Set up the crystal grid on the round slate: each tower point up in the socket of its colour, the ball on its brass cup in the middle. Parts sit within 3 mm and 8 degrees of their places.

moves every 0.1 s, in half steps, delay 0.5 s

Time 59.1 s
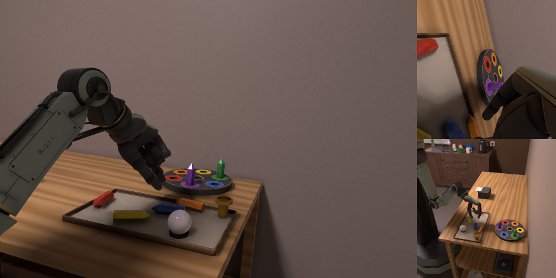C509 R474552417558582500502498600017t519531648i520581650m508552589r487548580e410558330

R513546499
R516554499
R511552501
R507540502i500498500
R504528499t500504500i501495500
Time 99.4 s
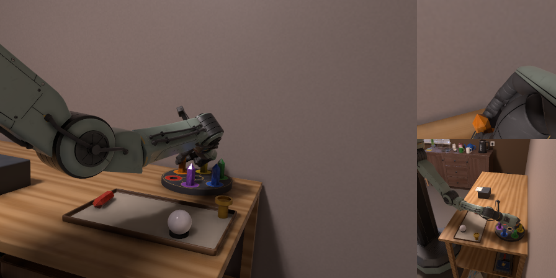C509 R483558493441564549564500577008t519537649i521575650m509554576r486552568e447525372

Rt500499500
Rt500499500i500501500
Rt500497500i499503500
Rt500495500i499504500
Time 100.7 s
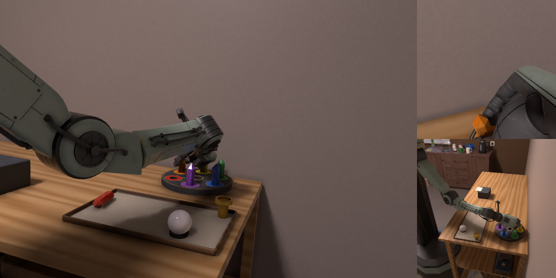C509 R483559493441564549564500577017t519531649i520582650m508552583r487549574e447525372

R495428467502490490500r500500501
R488432460508484482500t500502500i500497500m500502502
R484448461511480477500
R482466465511476474500t500507499i501492499m500501499r500500498
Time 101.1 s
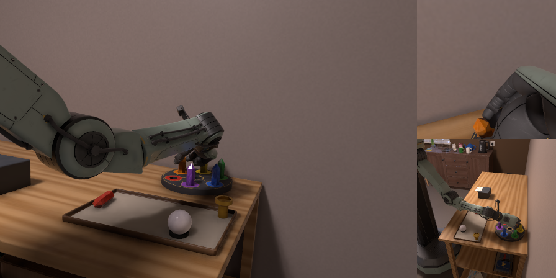C509 R484555492441564549564500577016t519531649i520582650m508551587r487549579e447526371

R481476466510476472500t500502500i500498500m500500501r500499500
R478484463510476472500
R475486463511476474500r500500501
R475490463511476474500i500501500
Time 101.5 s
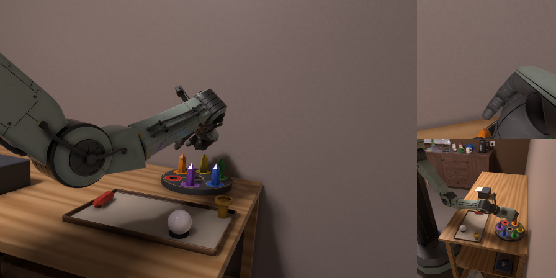C509 R483540484445569547557491581016t520532649i520581650m508552589r487549580e446530367

R475494463511476474500
R475498463510478475500
R475498463510478475500
R475500463511478474500
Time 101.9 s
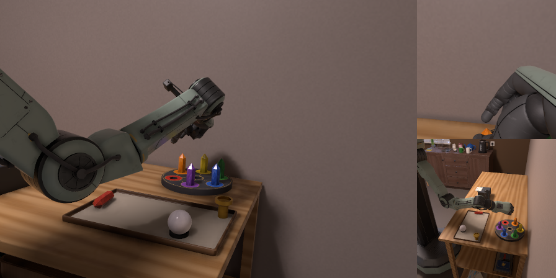C509 R479535476453576544538473588011t519535649i520578650m508552590r487548580e444534363

R475502463511478474500
R474502462510476472500
R474502462510476472500
R474502465510478475500
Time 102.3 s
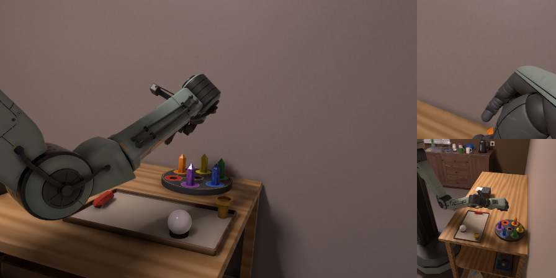C509 R473534468462582543516460590012t519534649i521578650m508552590r487548580e442538358

R475502463510478475500
R474502462510476472500
R474504462510478472500
R475502463510478475500
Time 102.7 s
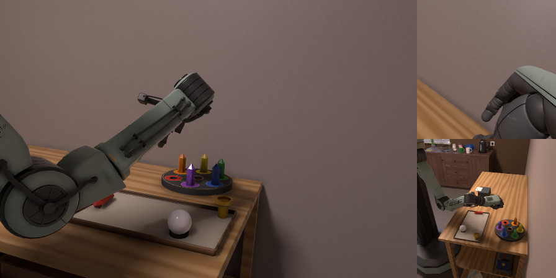C509 R468535459473585545491451587012t519534649i521578650m508552590r487548580e438543353

R474504462510478475500
R474504462510478472500
R474506462510476472500
R475506463508478474500
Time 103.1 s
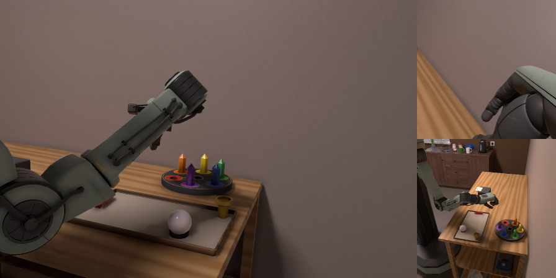C509 R463535451484586549466449579012t519534649i521578650m508552590r487548580e435546348

R475508463510478475500
R477508462510478475500
R476510462508478474500
R477510462510478472500
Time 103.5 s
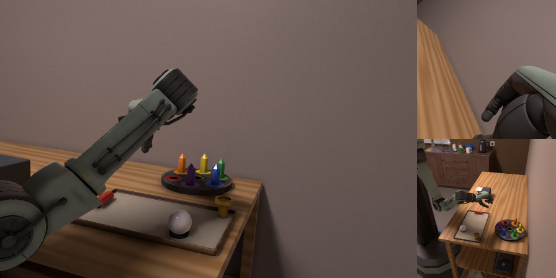C509 R457536443494584554443452567012t519534649i521578650m508552590r487548580e431549344

R476514462510478472500
R476516465508478474500
R478518466510478475500
R479520465510478475500
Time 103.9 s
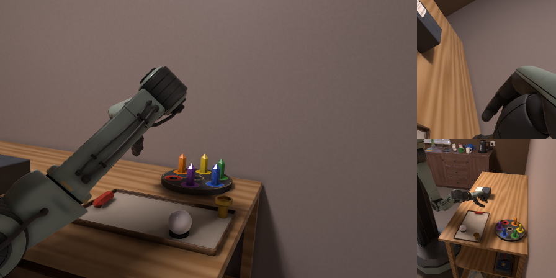C509 R452537434501580560424462552012t519534649i521578650m508552590r487548580e427552339

R478522463508478474500
R478526463508480474500
R481532464508484479500
R481536466505488485500
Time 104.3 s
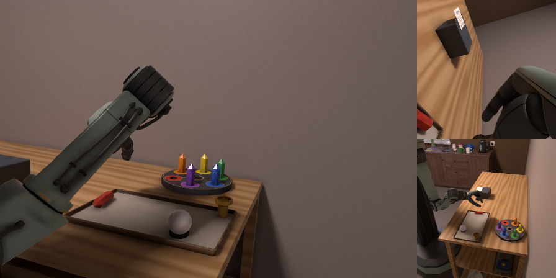C509 R447540426507573567410476535012t519534649i521578650m508552590r487548580e422555333

R486530475502492493500
R492518485
R497510494
hold
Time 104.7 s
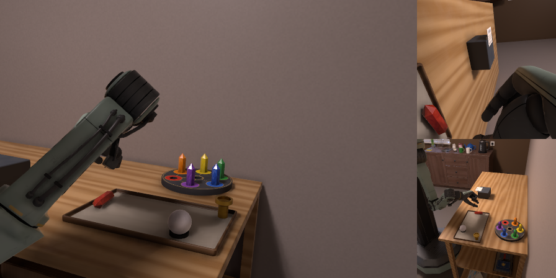C509 R442545419510566574402493519012t519534649i521578650m508552590r487548580e415558326

hold
hold
R500512508
R500526518499500499500
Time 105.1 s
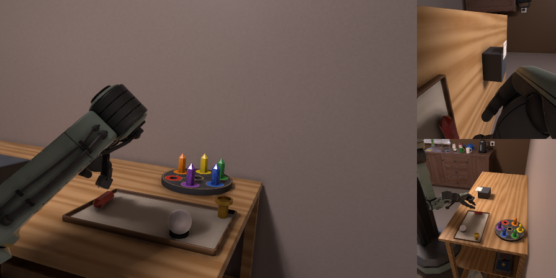C509 R440551414510564576401498514012t519534649i521578650m508552590r487548580e411559322

R503538527
R503546530
R503546524
R501538516t500502500i500498500
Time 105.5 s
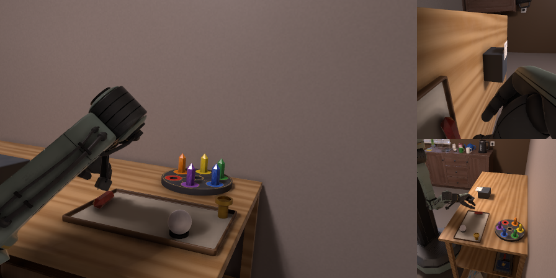C509 R440552414510564576401498515012t519534649i521578650m508552590r487548580e411559322

R501526507t500505500i501494500
R501514504
R500506503t500505500
Rt500504499i500496499m500500498r500500499
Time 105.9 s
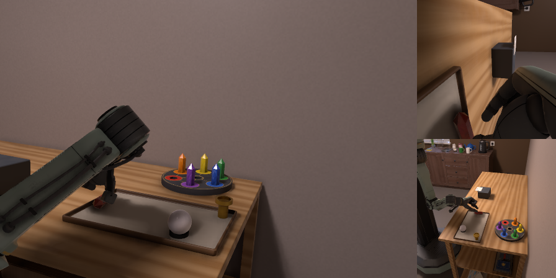C509 R440562420510565576401498514012t519534649i521578650m508552590r487548580e410559322

R500500500500498500500i500496499m500499496r500500496
Rt501504499i501495499
R506500497i501496499m500500496r500500496
R512500492497500500500m500500497r500501497
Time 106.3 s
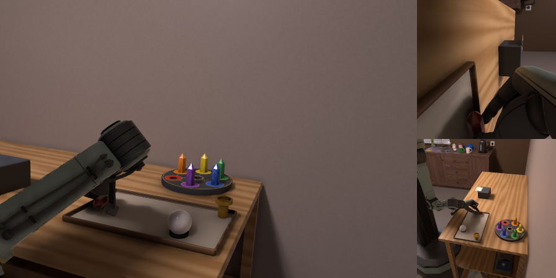C509 R440566422510565576401498514005t519538649i521573650m508552590r487548580e409559322

R516500488494500500500m500500497
R519500485493500501500m500501498
R516500488493500501500
R510500493494500500500
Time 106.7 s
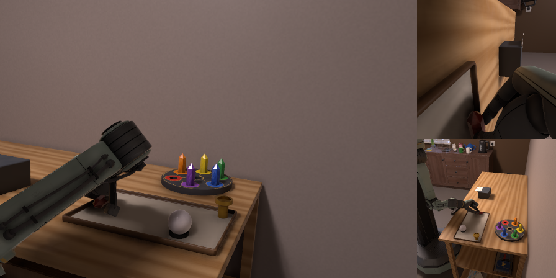C509 R441566422509564576401498513003t519539648i522572650m508552586r487548576e410559322

R506500497496502501500
Rt500502499i500497499
R501500499t500501500i500499500
Rt500499500i500501500
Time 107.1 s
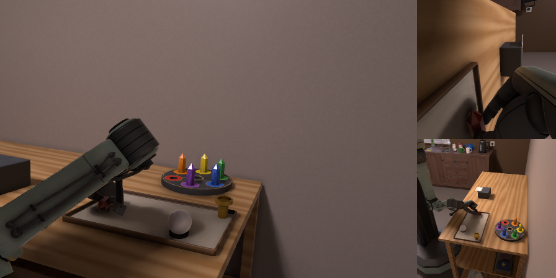C509 R444566419509568573401499513004t519540648i522572650m508553583r487549574e412558324

hold
Rt500499500i500501500
Rt500498500i500501500
Rt501496500i500503500
Rt500493500i499507499m500500502r500500502
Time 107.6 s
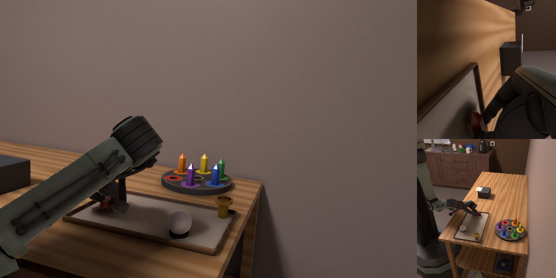C509 R445565418509569572401498514005t519539649i521573650m508553583r487549574e413558324

Ri499507500m500500503r500499504
Rt500496500i499505500r500499505
Rm500500503
Rr500500502
Rm499500502
Rm499500502r500500501
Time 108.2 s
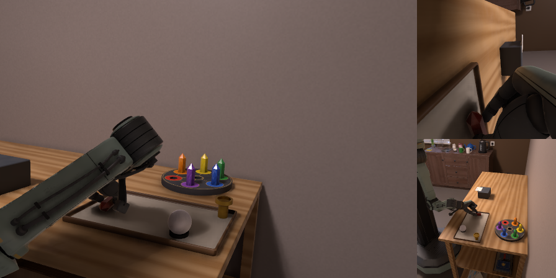C509 R445566418509569572401498514014t519533649i521579650m508553585r487549576e413558324

hold
Rm500500502
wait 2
R499506496499498499500
R499512490499496499500
R500514492
R500510497
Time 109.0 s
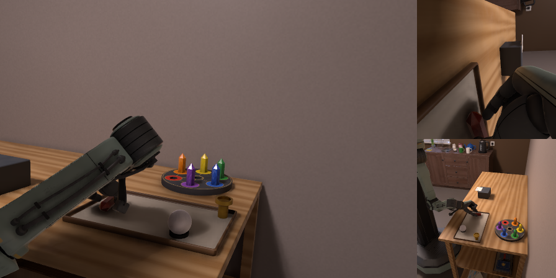C509 R445566418509569572401498514017t519531648i520581650m508553589r487548580e413558324

R500506500
hold
hold
Rt501501500i500498500
Rt501504500i501495500
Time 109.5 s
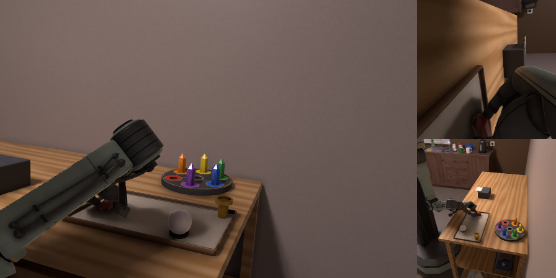C509 R445568417508570571401499512017t519531648i520581650m508553590r487548580e412559323

hold
Rt501504500i501494500
Rt500504500i501493499
Rt500504500i501493499
Rt500504500
Rt501505499i501491498m500500499r500500499
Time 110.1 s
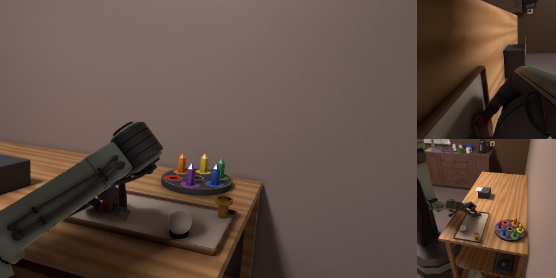C509 R445568417508569572401499512015t519533649i520581651m508553590r487548580e412559323

Rt502512496i503485495m500499496r500500496
Rt502518494i503479493
Rm500500496r500500496
Ri503481494m500500496r500500497
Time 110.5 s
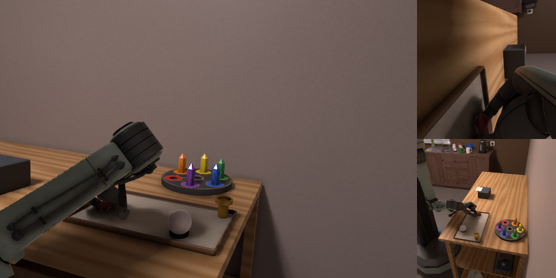C509 R445568417508569572401499512010t519536649i520578651m508553590r487548580e412559323

Rm500500496r500500497
R501502501m500500496r500500497
Rm500500496r500501497
R500496500
